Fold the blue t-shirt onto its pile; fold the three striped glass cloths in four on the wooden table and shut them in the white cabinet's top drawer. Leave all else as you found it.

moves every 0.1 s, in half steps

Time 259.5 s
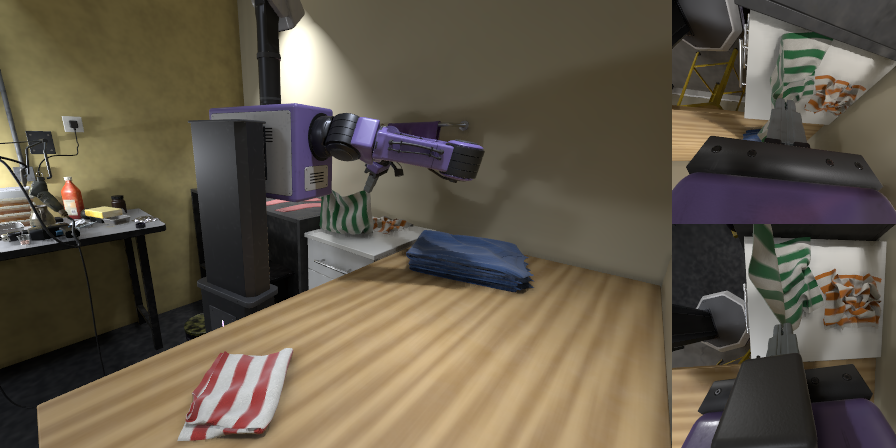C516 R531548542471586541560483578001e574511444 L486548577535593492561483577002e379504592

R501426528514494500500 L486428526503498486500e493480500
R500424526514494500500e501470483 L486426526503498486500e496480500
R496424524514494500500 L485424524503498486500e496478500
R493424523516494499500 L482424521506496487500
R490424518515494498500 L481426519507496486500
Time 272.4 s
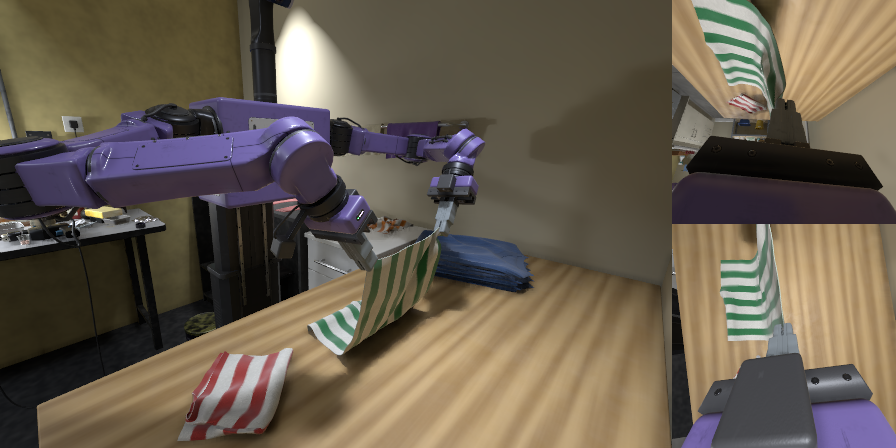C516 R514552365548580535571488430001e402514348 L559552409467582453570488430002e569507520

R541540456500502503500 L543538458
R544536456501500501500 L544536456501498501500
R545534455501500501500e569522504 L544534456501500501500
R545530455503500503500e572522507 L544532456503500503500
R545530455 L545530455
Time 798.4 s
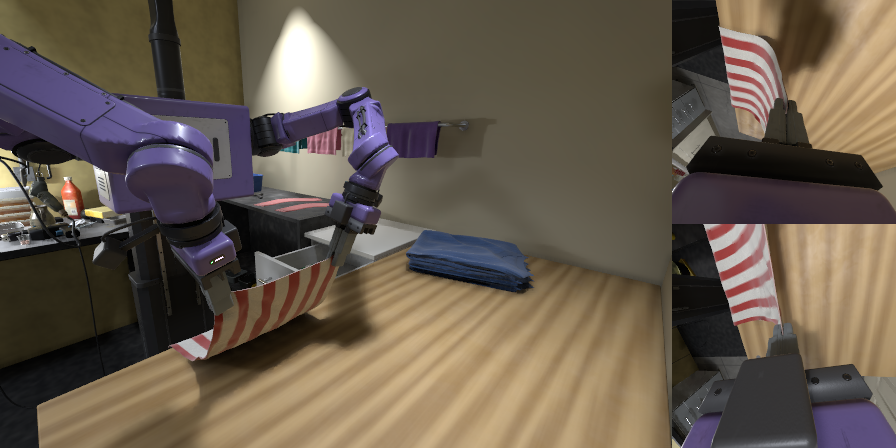C516 R458561349503595532570521432002e379471338 L499561392467594496570521432005e512479474

hold
hold
hold
hold
hold
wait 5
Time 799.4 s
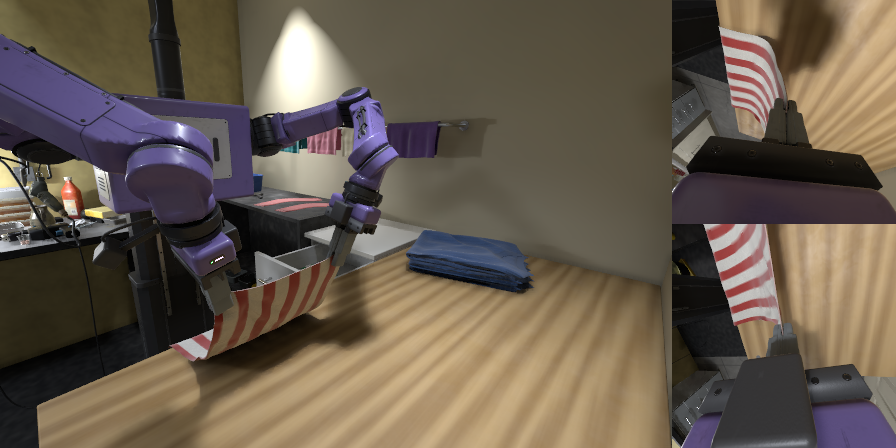C516 R458561349503595532570521432002e379471338 L499561392467594496570521432005e512479474

hold
hold
hold
hold
hold
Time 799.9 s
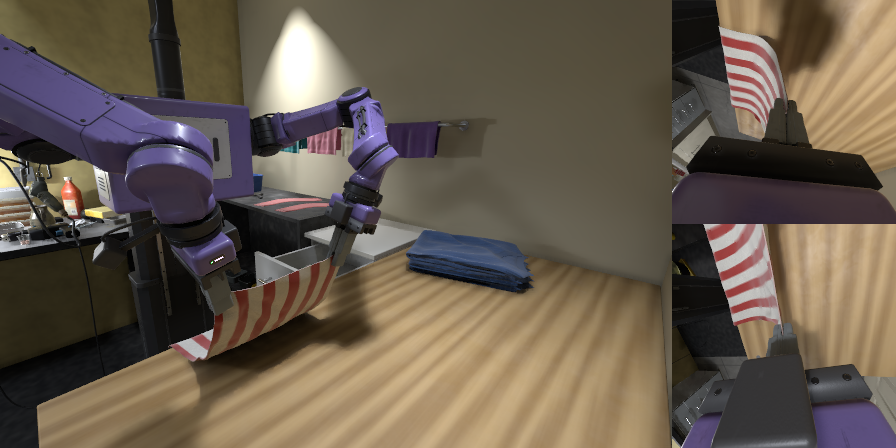C516 R458561349503595532570521432002e379471338 L499561392467594496570521432005e512479474

R503500497499500499500 L503500497499500499500
R509500492497500497500 L509500492497500497500
R517500483494500494500 L517500483496500496500
R522500479493500493500 L523500478494500494500
R526500475493500493500 L526500475493500493500
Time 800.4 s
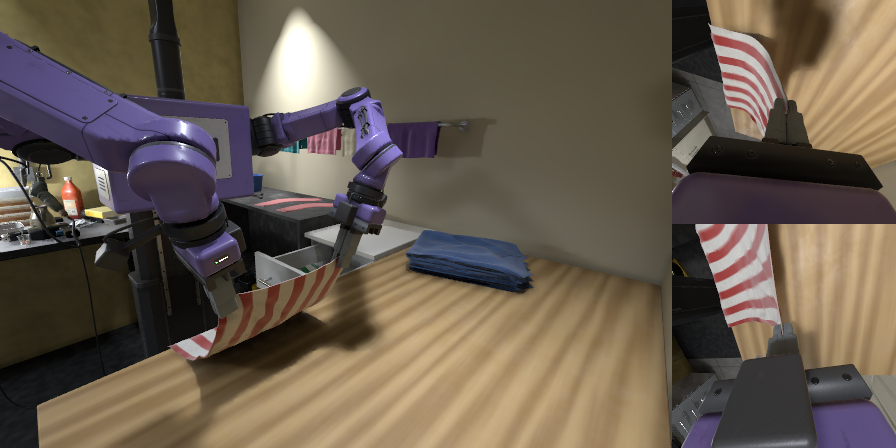C516 R461561346506595530571517431002e380472339 L502561389469595494571518432005e512479473

R527500474493500493500 L526498475493500493500
R527500474493500493500 L526498475493500493500
R526500475493500493500 L527498476493500493500
R520498478 L522500479494500494500
R514500483496500496500 L517500483496500496500
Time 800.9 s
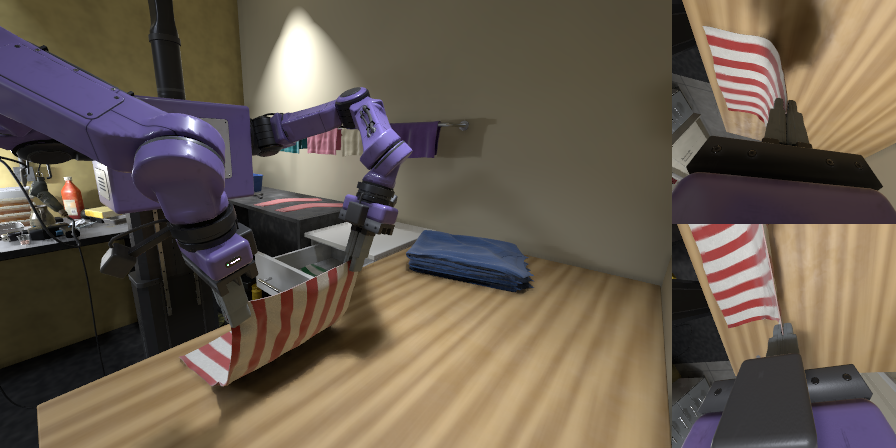C516 R467561340510596526571511431002e383473339 L508561383474596489571512431005e511480470

R509500492
hold
R499500501
hold
hold
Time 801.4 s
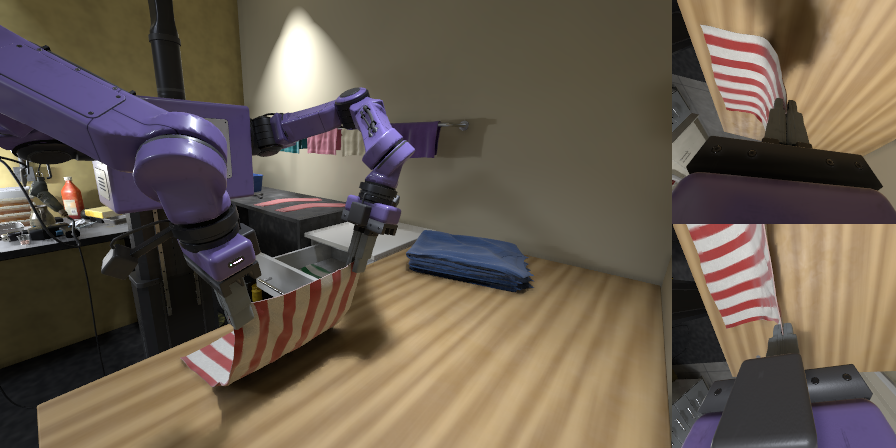C516 R468561340511596525571510431002e384473339 L509561382474596489571511431005e511480469

hold
hold
hold
hold
hold
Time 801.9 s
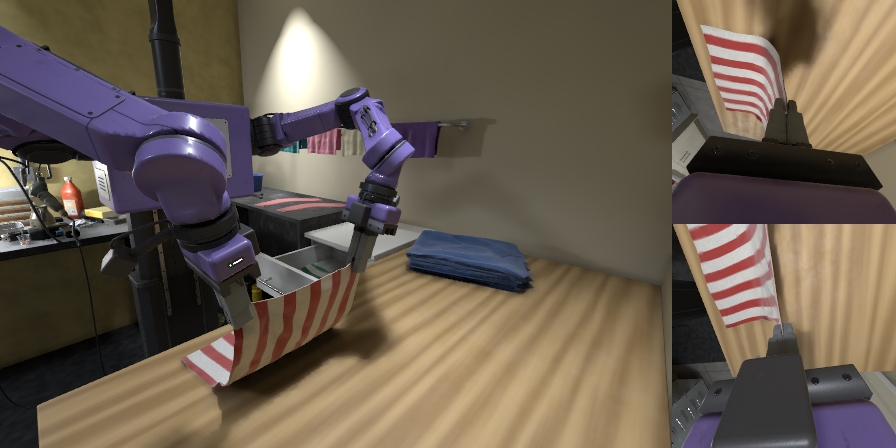C516 R468561340511596525571510431002e384473339 L509561382474596489571511431005e511480469

hold
hold
hold
hold
hold
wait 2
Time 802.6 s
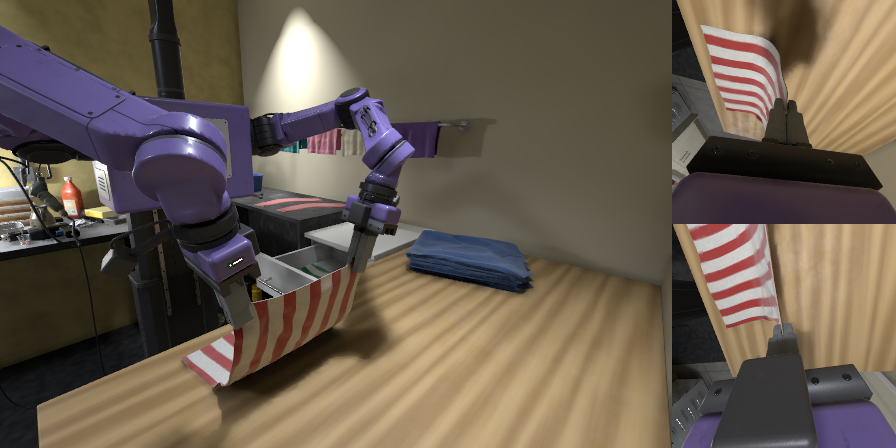C516 R468561340511596525571510431002e384473339 L509561382474596489571511431005e511480469

hold
hold
hold
hold
hold
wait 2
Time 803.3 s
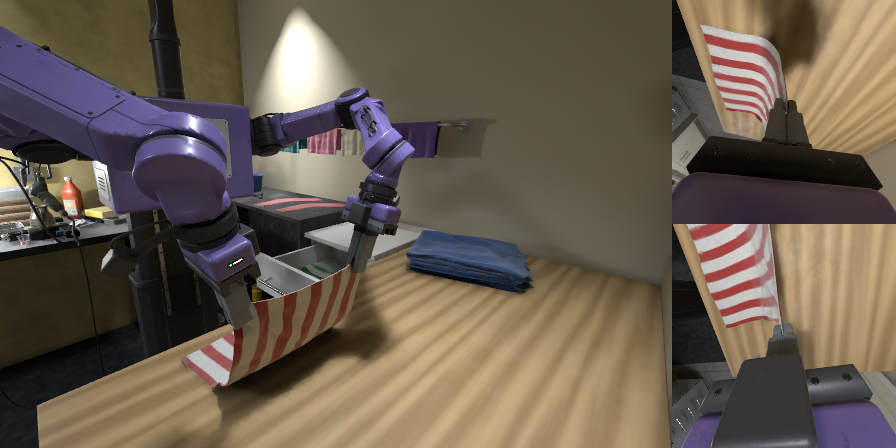C516 R468561340511596525571510431002e384473339 L509561382474596489571511431005e511480469

hold
hold
hold
hold
hold
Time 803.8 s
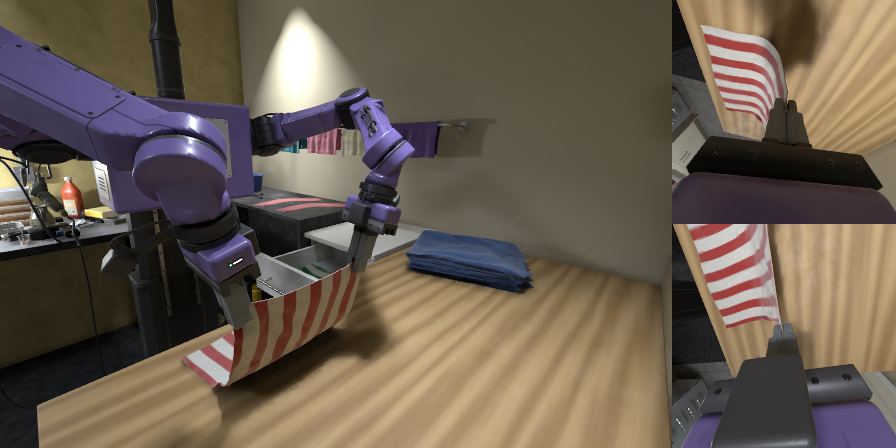C516 R468561340511596525571510431002e384473339 L509561382474596489571511431005e511480469

hold
hold
hold
hold
hold
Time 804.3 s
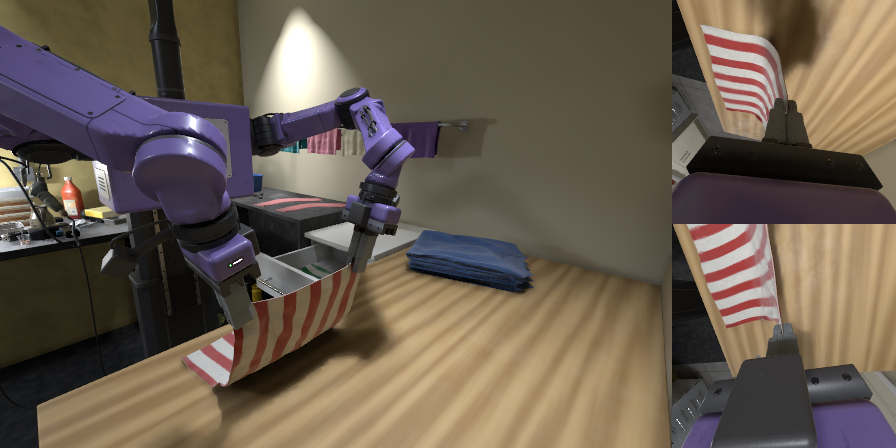C516 R468561340511596525571510431002e384473339 L509561382474596489571511431005e511480469

hold
hold
hold
hold
hold
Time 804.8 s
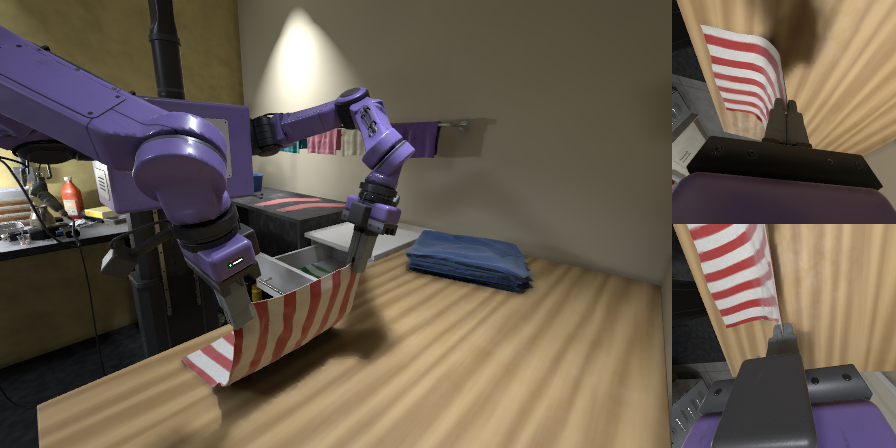C516 R468561340511596525571510431002e384473339 L509561382474596489571511431005e511480469

hold
hold
hold
hold
hold
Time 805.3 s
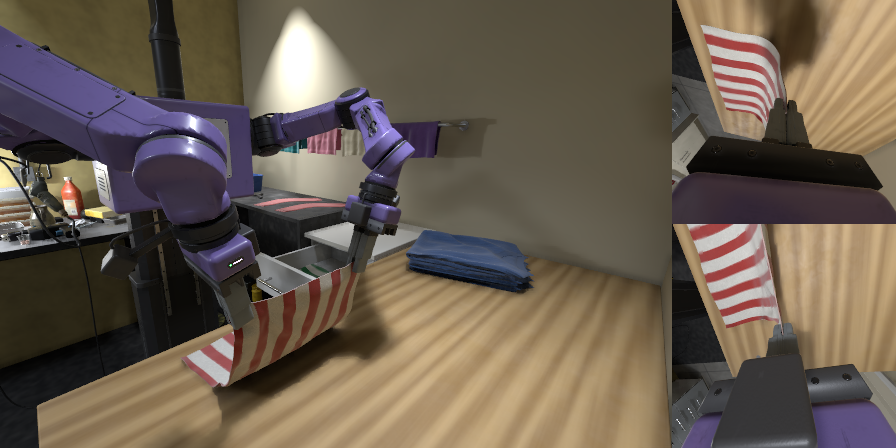C516 R468561340511596525571510431002e384473339 L509561382474596489571511431005e511480469

hold
hold
hold
hold
hold
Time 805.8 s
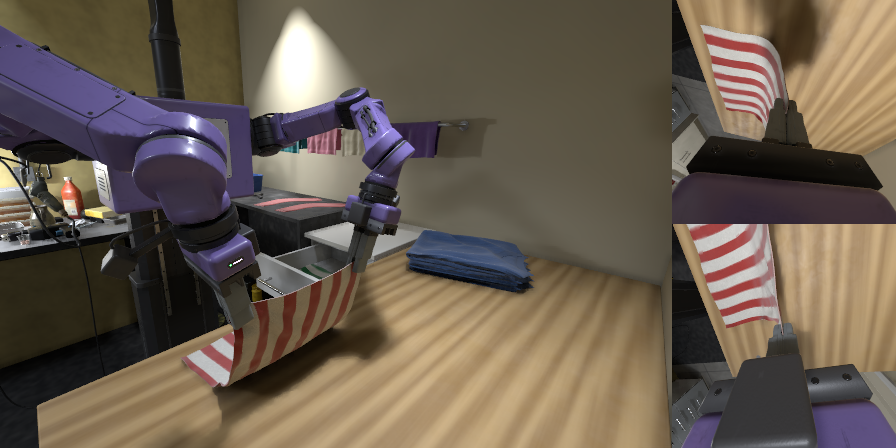C516 R468561340511596525571510431002e384473339 L509561382474596489571511431005e511480469

hold
hold
hold
R487502513496500496500 L490502513496500496500
R476504524492500491500e477494494 L478504524492500491500
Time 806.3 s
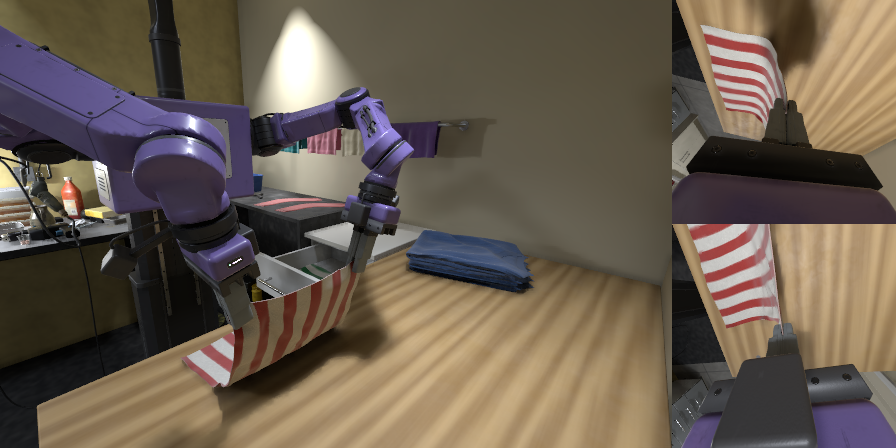C516 R467561340512596524571509431002e384473339 L509561383475596488571510431005e511480469

R458506537486500486500 L463506542486500486500e510488548
R448508550482500481500 L450508554482500481500e509482561
R441516557482500481500 L442516561481500480500e507484562
R438524560482500481500 L440524561482500481500e503484555
R441532557483500483500 L442532558483500483500
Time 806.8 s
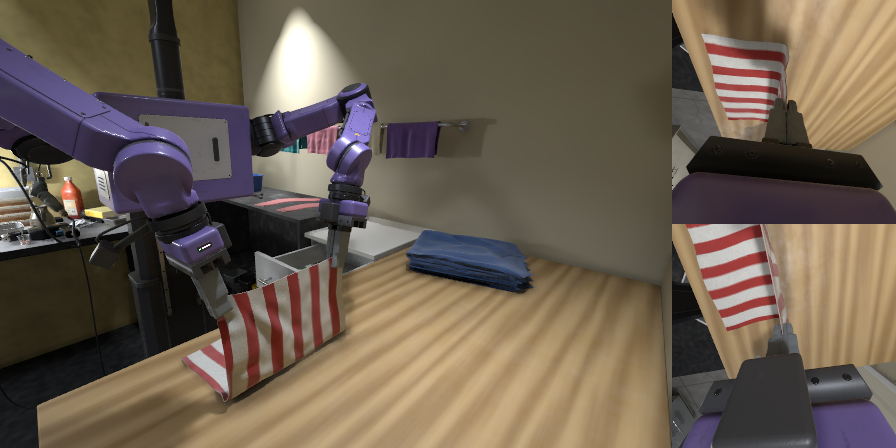C516 R456564350524596512571491430002e372466340 L498564394488596475572491431005e512475483

R444540554483500483500 L444540557485500484500
R445546553485500484500 L444544554486502486500
R447548551486500486500e547452546 L445548553487502487500e500500508
R450550549489500488500e561460549 L451548547489502488500e504510501
R455548543492498491500e545494521 L460548542490500490500e507520496
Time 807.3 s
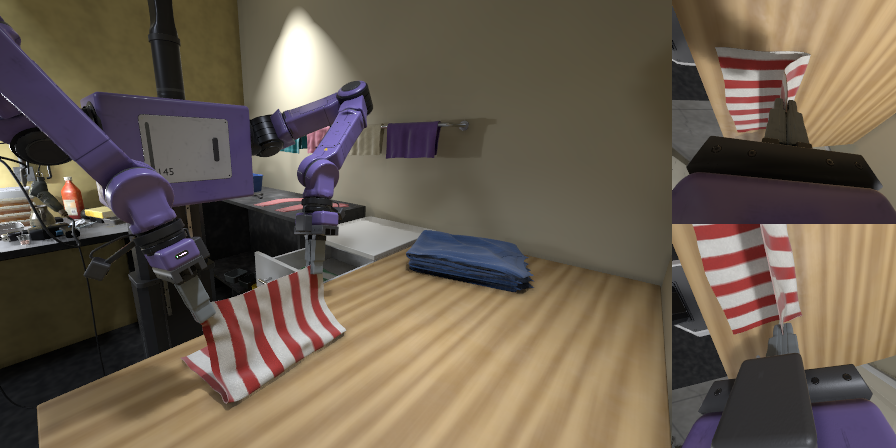C516 R446573361534594502569476432002e376454348 L487573404498594466570477432005e512473489

R460552542493498493500e506544469 L464550538492500491500e510530493
R461560538493500493500e477590430 L463558536493500493500e514542492
R463566533494500491500e474604427 L461562532493500493500
R470558526494500491500 L466558528494500494500
R480544519494500494500 L478544521496500496500
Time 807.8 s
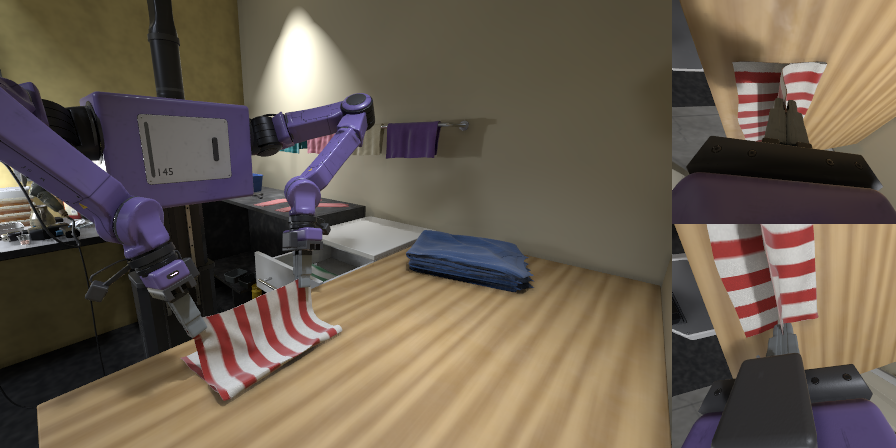C516 R439585367539592499569470434002e373468338 L480585410502592461568471433005e515482489

R490524513 L488526514497500497500
hold
hold
hold
L497502503
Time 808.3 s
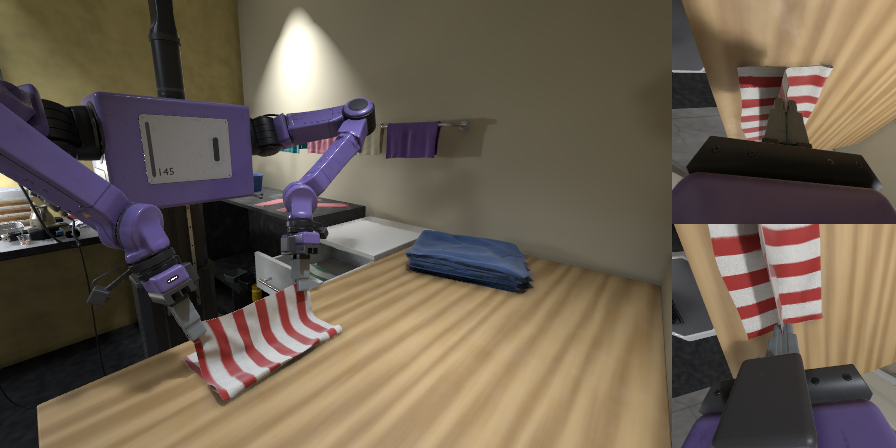C516 R438587368539592498568469434002e372473336 L480587411503592461568469434005e515485488

hold
hold
hold
hold
hold
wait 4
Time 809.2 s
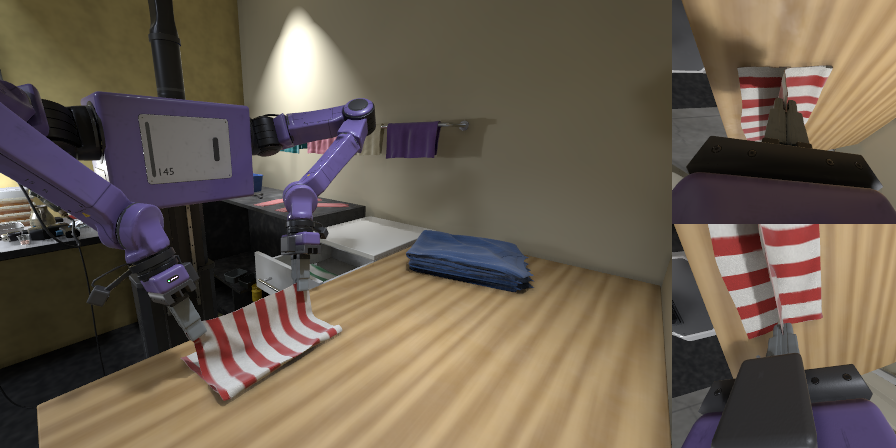C516 R438587368539592498568469434002e372473336 L480587412503592461568469434005e515485489

R497502503
hold
hold
hold
hold
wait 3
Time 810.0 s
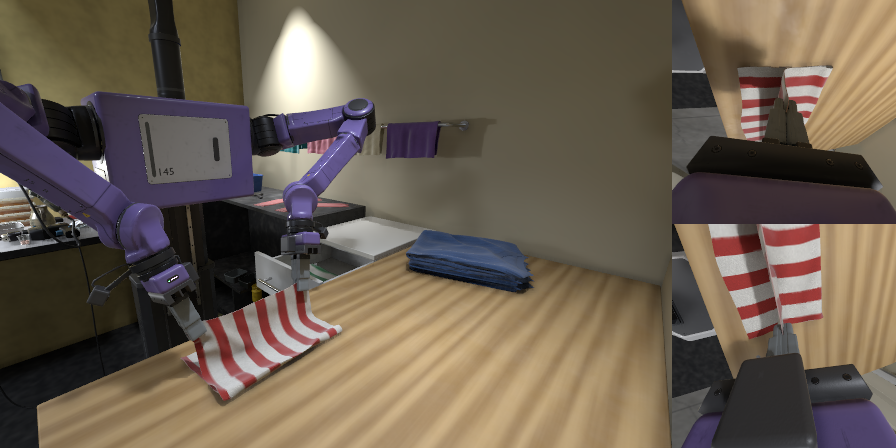C516 R438587368539592498568469434002e372473336 L480587412503592461568469434005e515485489

hold
hold
hold
hold
hold
hold
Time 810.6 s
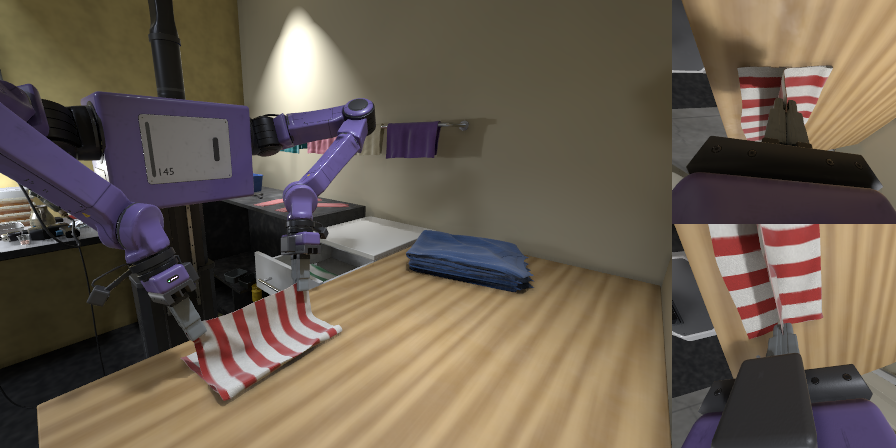C516 R438587368539592498568469434002e372473336 L480587412503592461568469434005e515485489

hold
hold
hold
hold
hold
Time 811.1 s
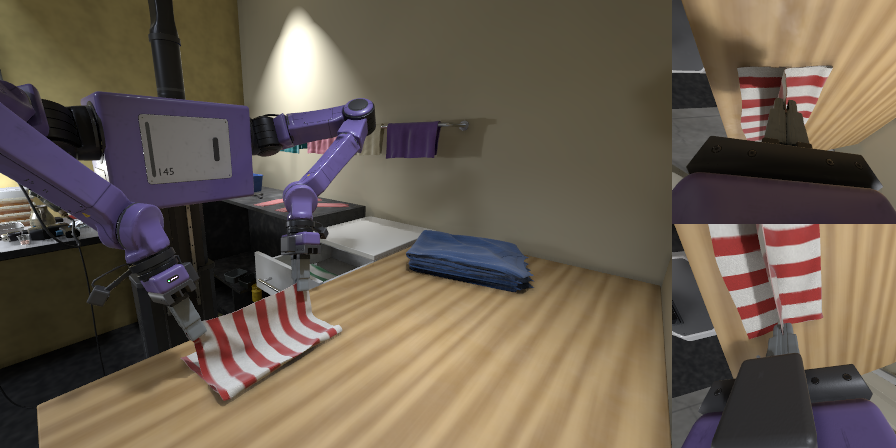C516 R438587368539592498568469434002e372473336 L480587412503592461568469434005e515485489

hold
hold
R494510506499500499500 L494510506499500499500
R489522508496500496500 L491520511497500497500
R483536514494500494500 L486536517494500494500
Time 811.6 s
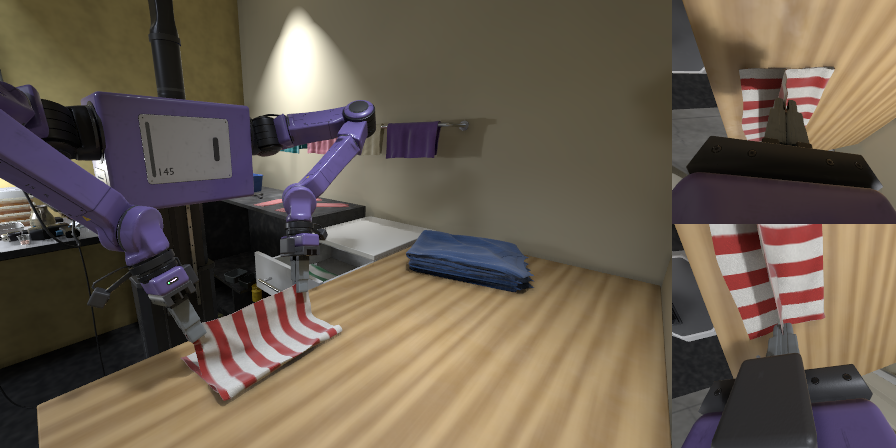C516 R437589369540591497568468434002e372475335 L479589412504592460568468434005e516486489

R478546518492500491500 L481546521492500491500
R477550522492500491500 L476552524492500491500
R476552524493500490500 L476550524492500491500
R480544519494500491500 L478544521493500493500
R483536514496500493500 L484536515494500494500
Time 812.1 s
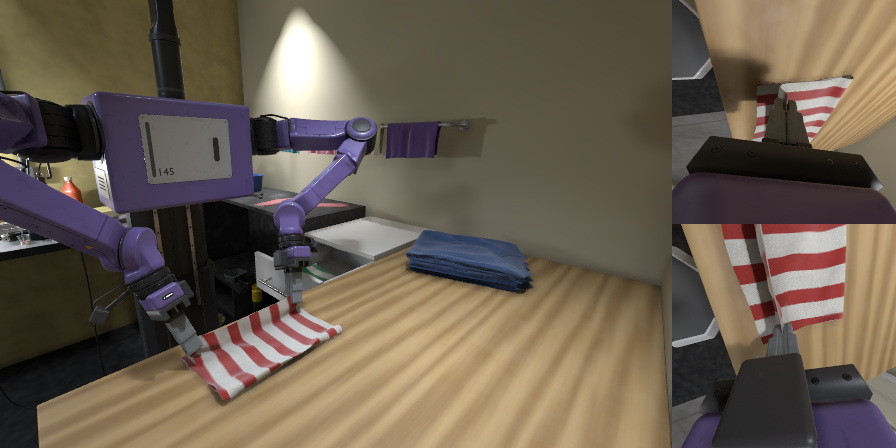C516 R433598373545589493566461436002e369490331 L475598416509589455566461436005e517498489

R490522510 L490522510
hold
hold
hold
hold
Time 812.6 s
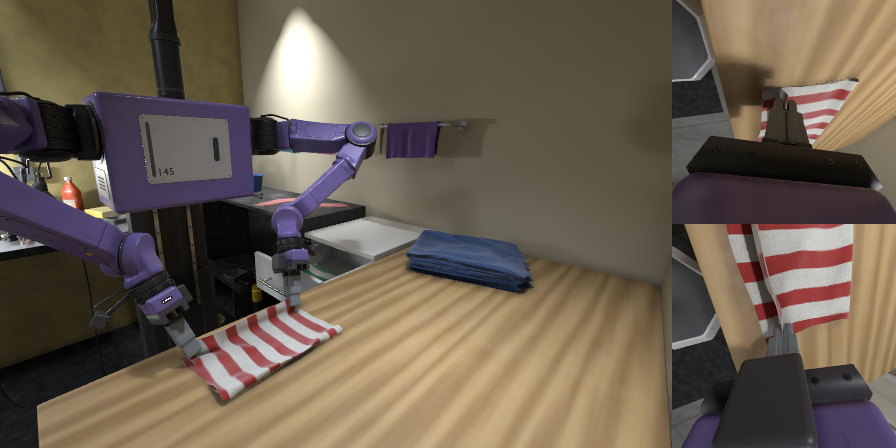C516 R432600374547588492565459436002e369494331 L474600417510588454566460436005e517501489

hold
L499502501
hold
hold
hold
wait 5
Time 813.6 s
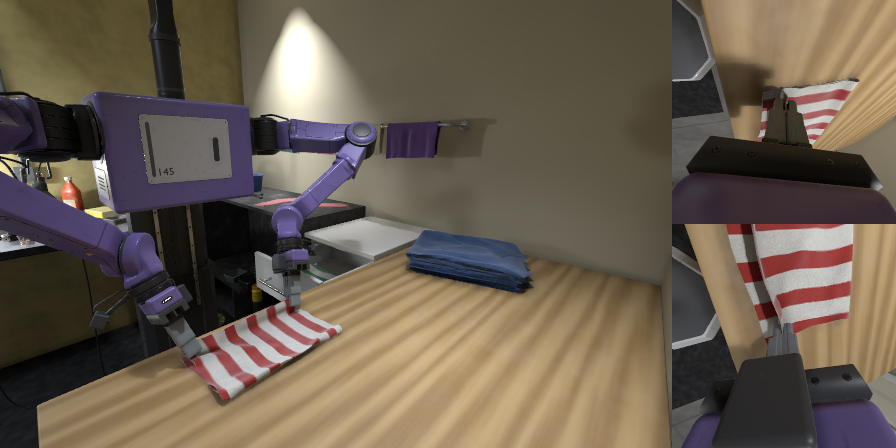C516 R432600374547588492566459436002e369494331 L474600417510588454566460436005e517501489

hold
hold
hold
hold
hold
hold
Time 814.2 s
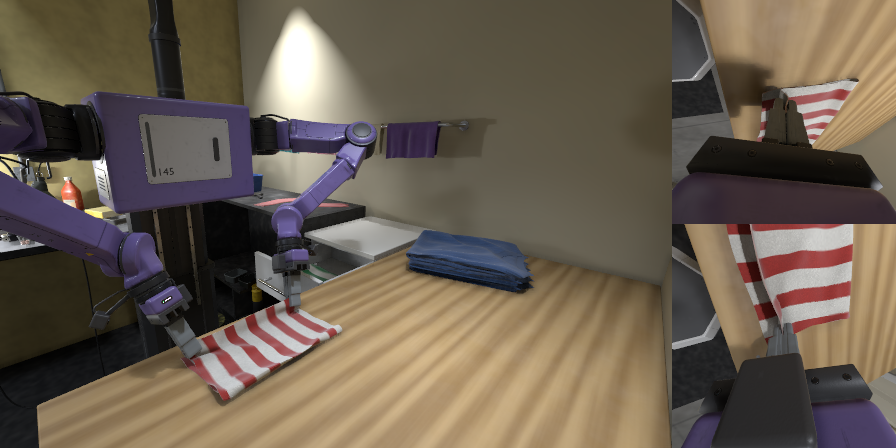C516 R432600374547588492566459436002e369494331 L474600417510588454565460436006e517501489

hold
hold
hold
hold
hold
hold
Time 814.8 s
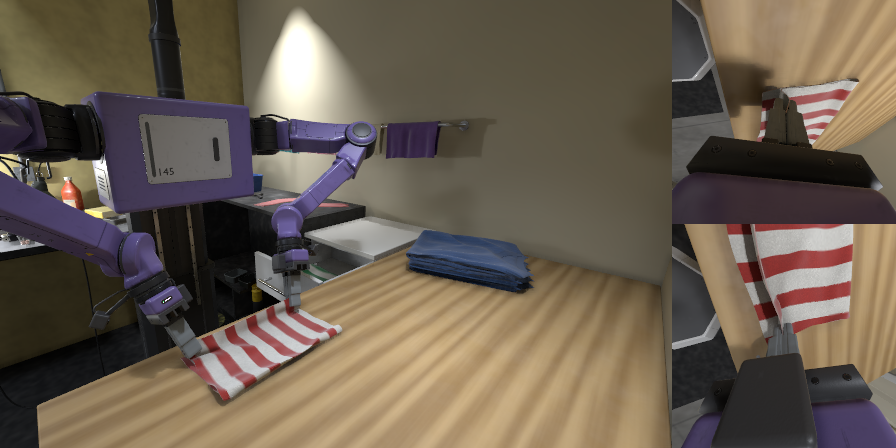C516 R432600374547588492566459436002e369494331 L474600417510588454566460436006e517501489

hold
hold
hold
hold
hold
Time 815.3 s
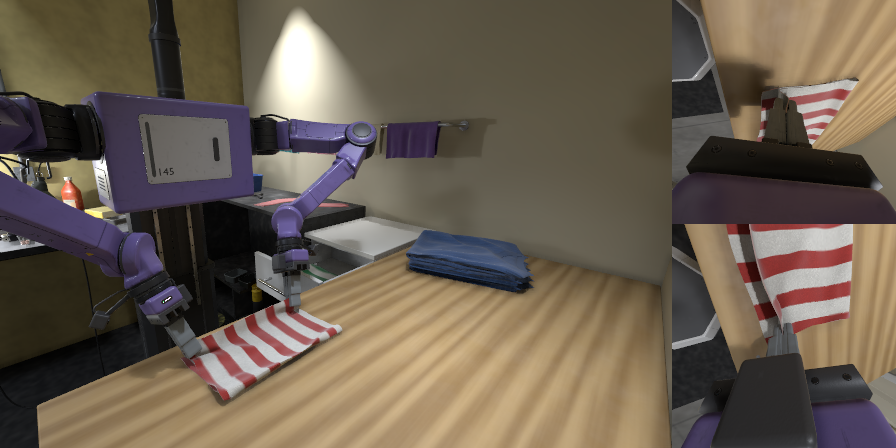C516 R432600374547588492566459436002e369494331 L474600417510588454566460436006e517501489

hold
hold
hold
hold
hold
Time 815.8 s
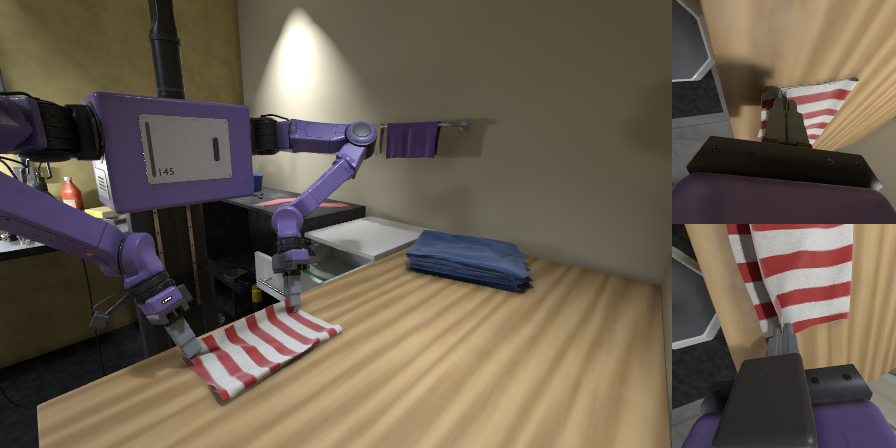C516 R432600374547588492566459436002e369494331 L474600417510588454565460436006e517501489

hold
hold
hold
hold
hold
hold
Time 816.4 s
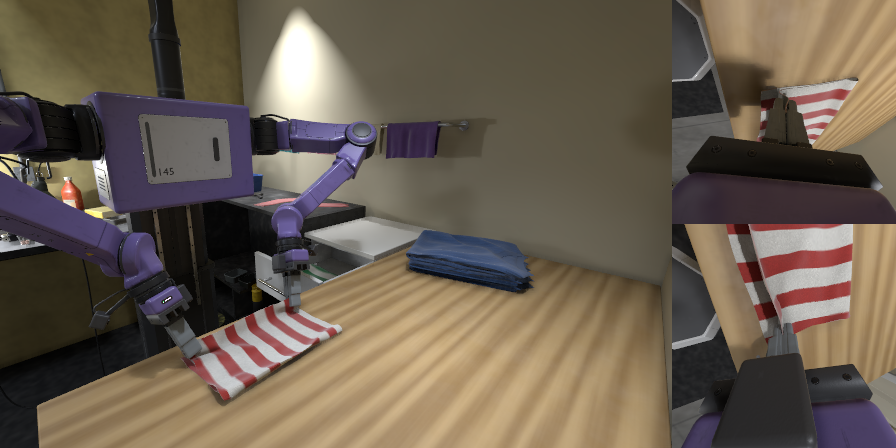C516 R432600374547588492566459436002e369494331 L474600417510588454565460436006e517501489

hold
hold
hold
hold
hold
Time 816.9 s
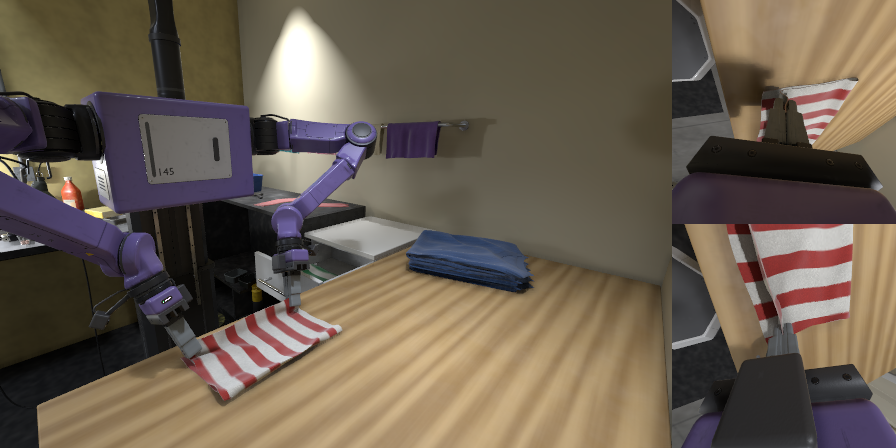C516 R432600374547588492566459436002e369494331 L474600417510588454565460436006e517501489

hold
hold
hold
hold
hold
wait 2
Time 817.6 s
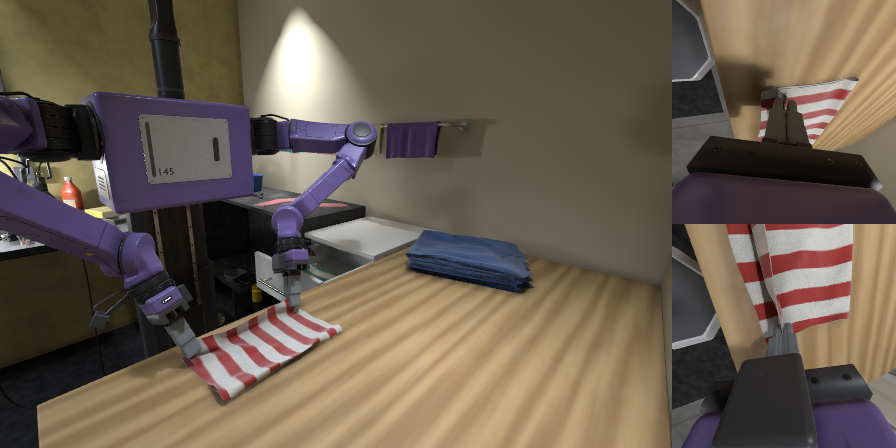C516 R432600374547588492566459436002e369494331 L474600417510588454565460436006e517501489

R499502501499500501518 L497502503500500500514
hold
hold
L499502501
R496502504 L496502504
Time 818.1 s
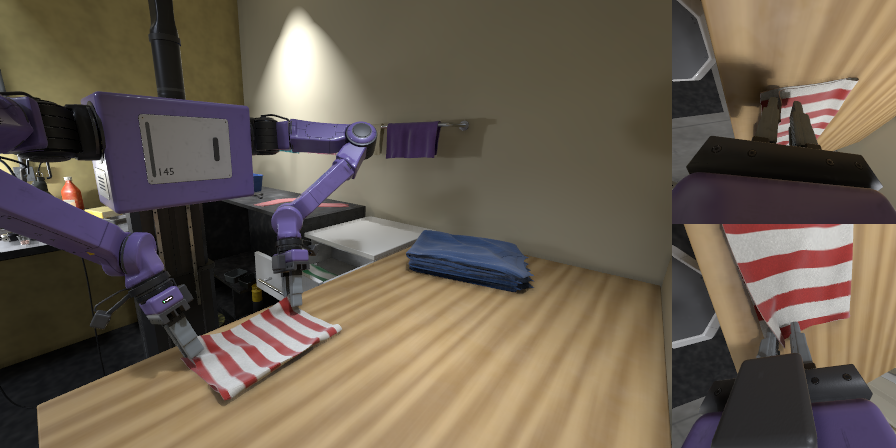C516 R432600374546588491566459437020e370494331 L474600417510588454566460436020e517501489

R484504512504500504500 L487504513504500504500
R473506524510500510500 L476506524510500510500
R461500538517502517500 L463500536517500517500
R457490542521500522500 L457490542521500522500
R465466533524500524500 L465466533522500523500
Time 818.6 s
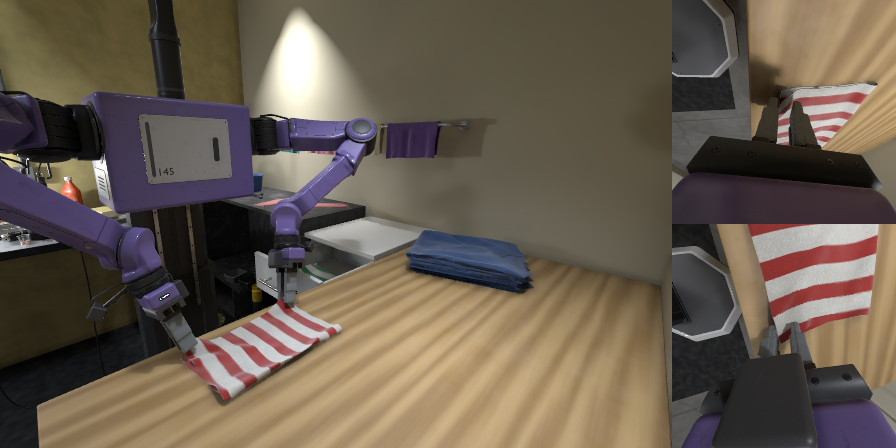C516 R426600379537593500569472433020e370491331 L469600423501593463569472433020e517499489

R480446519522500523500 L481446521522500523500
R494430506519500520500 L493428507519500520500
R499426501517500517500e540358562 L500424500517500517500e483402494
R504426496515500516500e554348587 L504424493515500513500e479410498
R506432494512500516500e570348616 L510430490514500512500
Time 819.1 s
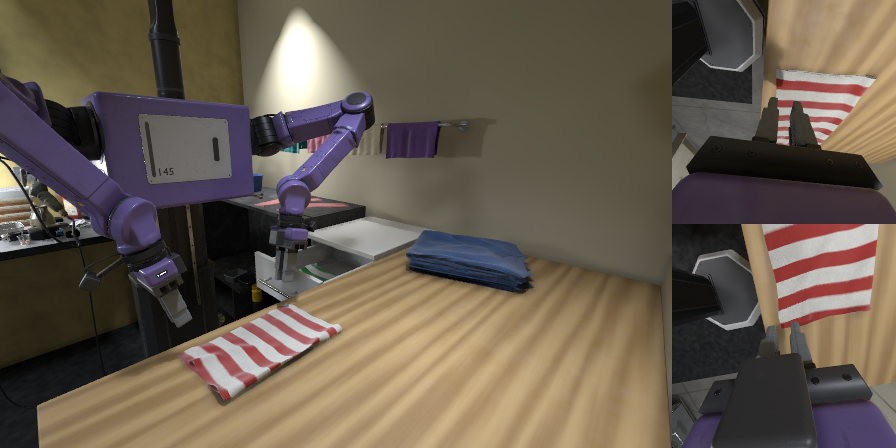C516 R425585380524596513572491431020e374467339 L468585424489596475571490431020e515481489

R513442490510500510500e560378609 L512440489510500510500
R516454490e522432560 L510456490507500507500
R513474493501500501500e497480514 L504476493
Re483512480
R496504501501500501500 L496500499501502501500
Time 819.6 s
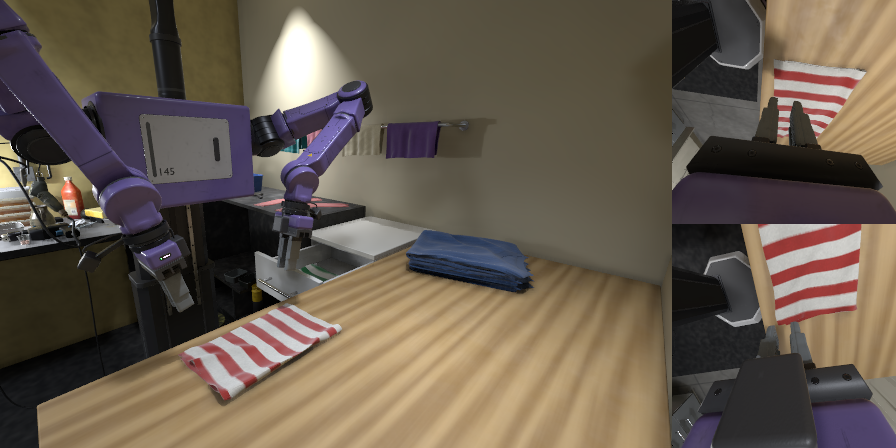C516 R428577378520597516572496430020e379450353 L470577422485597479572496430020e512472491

L497502500
R497504506
hold
hold
Re484526471
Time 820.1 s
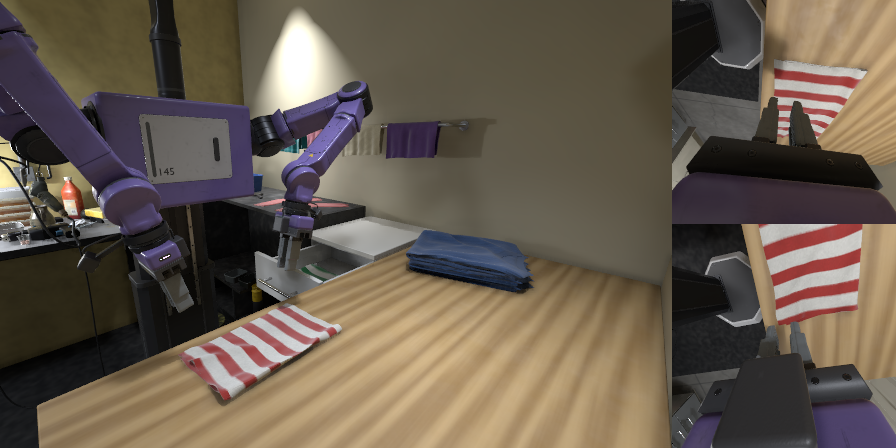C516 R428577378520597516572497430020e379450352 L470577422484596479571497430020e512473491

Re468540456
Re454554441
R497502503499500499524e452558441 L497500500500500500524
R496502501499506501500e470544460 L502502493500506497500
R497502500497514503500e493522484 L506502483501512496500
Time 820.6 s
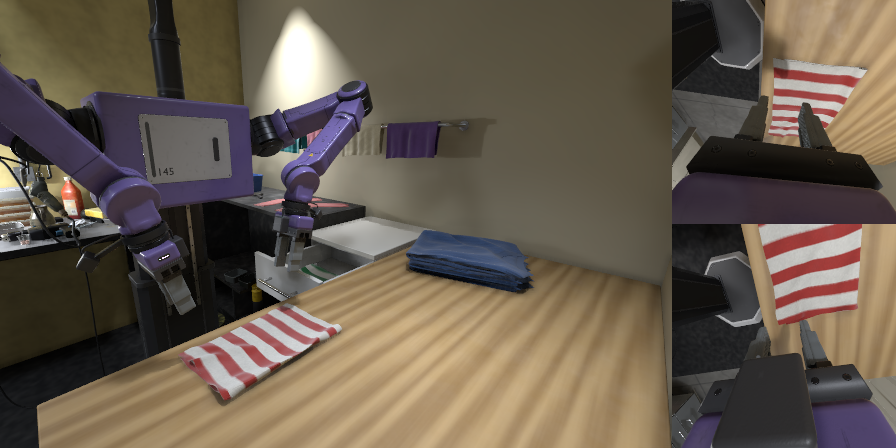C516 R427577378520597516571497429044e371458344 L470577421484597480570497429044e512473491

R497504500497524506500 L513504468503524492500
R497504500496532507500 L516502456504532490500
R497504500497538508500 L518502447506538489500
R496506499496540510500 L514502442506540489500
R496506499496540510500 L510502441506542489500
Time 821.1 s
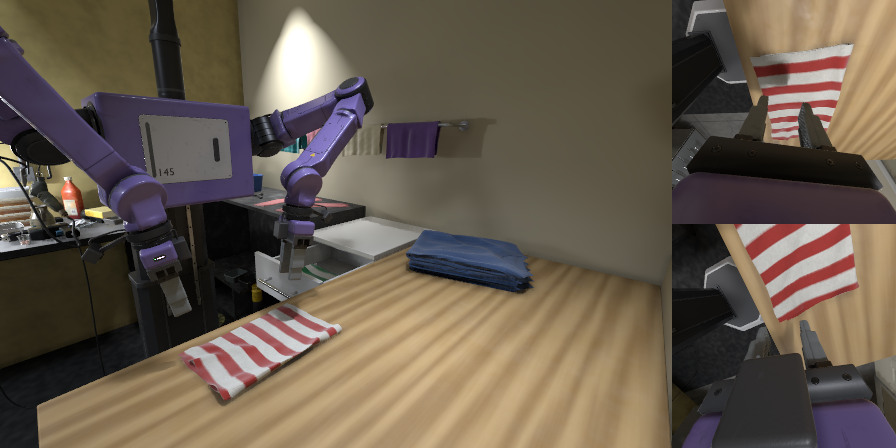C516 R427578377517598509551498414044e375455347 L474578411487598487551495414044e511472480

R496506499496540510500 L505502439506542489500
R496506499496540510500 L502502439506542489500
R497508500496540510500e534500515 L500504439506540489500
R499508499496540510500 L497504439504540487500
R499508499496540510500 L494504439504540487500
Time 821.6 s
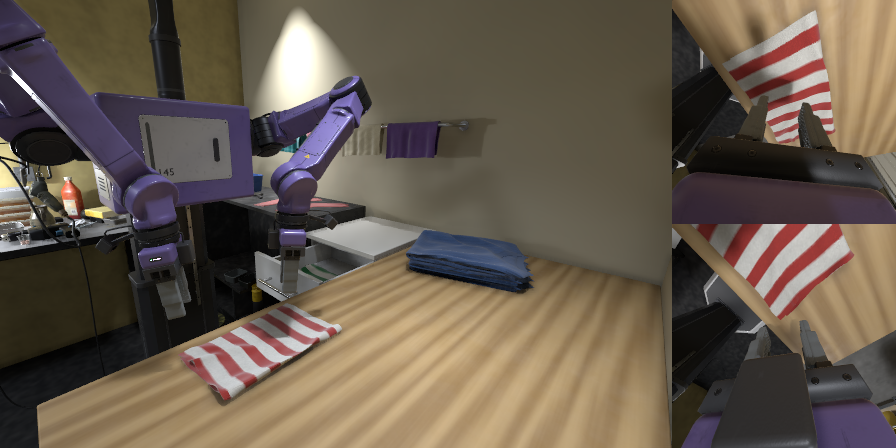C516 R427579376511599501524498403044e382452353 L474578397492600495522497403044e507475465

R499508499496540510500 L490504440504542487500e479532432
R499508499496540510500 L487504440506542489500
R500510500497540508500 L483506442504540490500
R500510500499540504500 L480506442504540493500
R501512499500540500500e520510503 L471508436504540496500
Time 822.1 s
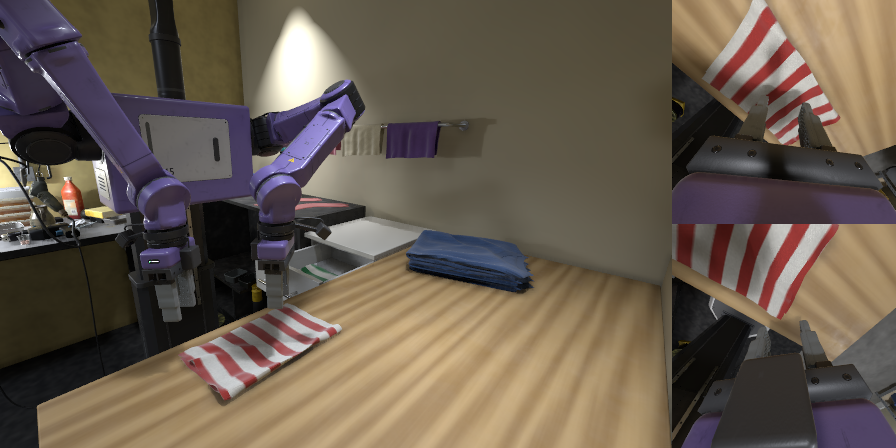C516 R428580376505600497495497400044e390451358 L471579384499600501492501400044e502479452

R503512497501542496500 L463510430504540499500
R504516496504542493500 L453514420503540500500
R504520496504542493500 L449518416503540500500
R506524497504542493500 L446524413503540500500e436574425
R506528497504542493500e524522496 L445530417504540501500
